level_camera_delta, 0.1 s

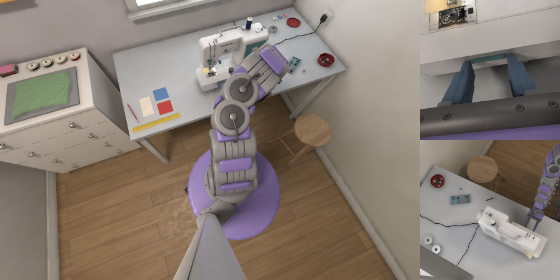R 84 840 704, -27 65 71, 94 0 35, 50. Base. Head -40 69. Camera 907, 0 93 36, 100 0 0

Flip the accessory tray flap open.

R503502495501500500490 B500500500
